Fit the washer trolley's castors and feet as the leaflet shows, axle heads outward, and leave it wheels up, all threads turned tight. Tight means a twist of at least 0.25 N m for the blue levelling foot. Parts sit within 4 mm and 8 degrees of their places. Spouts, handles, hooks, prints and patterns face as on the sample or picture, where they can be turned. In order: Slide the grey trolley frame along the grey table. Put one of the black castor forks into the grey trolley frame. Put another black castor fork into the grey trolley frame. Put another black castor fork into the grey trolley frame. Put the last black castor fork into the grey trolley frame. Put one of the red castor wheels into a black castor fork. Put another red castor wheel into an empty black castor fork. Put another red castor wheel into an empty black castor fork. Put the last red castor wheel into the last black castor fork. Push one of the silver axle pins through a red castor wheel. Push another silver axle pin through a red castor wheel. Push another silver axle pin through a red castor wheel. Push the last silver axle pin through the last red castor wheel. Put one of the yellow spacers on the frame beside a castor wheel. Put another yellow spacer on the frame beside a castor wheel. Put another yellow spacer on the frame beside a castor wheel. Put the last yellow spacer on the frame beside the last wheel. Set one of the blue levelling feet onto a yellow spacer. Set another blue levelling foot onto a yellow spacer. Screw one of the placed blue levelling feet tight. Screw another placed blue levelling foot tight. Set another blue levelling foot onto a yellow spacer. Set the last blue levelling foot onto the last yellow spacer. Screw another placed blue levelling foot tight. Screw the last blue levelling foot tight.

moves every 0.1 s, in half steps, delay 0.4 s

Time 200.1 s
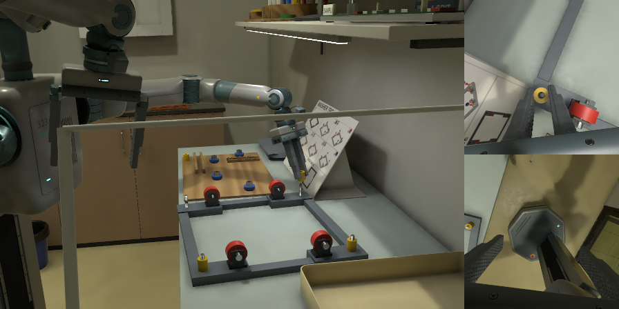C518 R436564440480598503409482464128e395480375 L554628592526593473427500432022e460561646

L496542498
L496558500
L496572500502500504500
L496582500
L496576500
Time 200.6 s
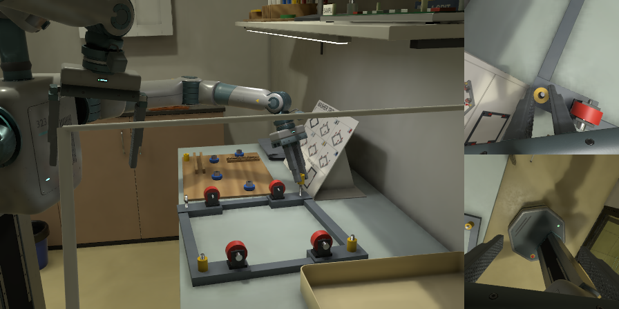C518 R435564440480598504409483463128e395480375 L554631592527592472427501432022e460563646

hold
hold
hold
hold
L498520502
